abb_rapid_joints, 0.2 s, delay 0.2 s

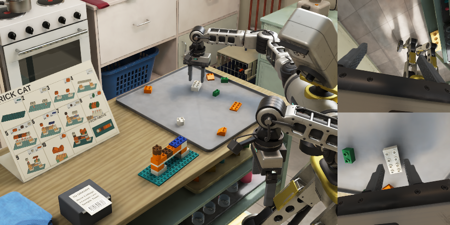R joints 75 90 -75 70 -90 89 -87, 338 -633 50, 0 0 -100, 93 -38 0, 43. L joints 5 121 18 106 127 -101 23, 319 377 283, 0 0 -100, 0 -100 0, 110. Torso joints 309. Base. Camera 631 1316 1081, -7 -85 -52, -100 9 0
T_ROB_R: MoveAbsJ [74.7,89.5,-75.3,70.4,-90.0,89.4,-86.8], vmax, fine, tool0;
T_ROB_R: g_MoveTo 43.3;
T_ROB_L: MoveAbsJ [4.9,121.1,18.4,105.7,127.1,-101.4,23.4], vmax, fine, tool0;
T_ROB_L: g_MoveTo 110.0;
Set_torso [308.9];
Set_base [0.0,0.0,0.0];

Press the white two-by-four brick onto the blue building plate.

T_ROB_R: MoveAbsJ [71.4,89.3,-77.5,70.4,-88.2,84.0,-87.2], vmax, fine, tool0;
Set_base [0.2,0.1,0.0];
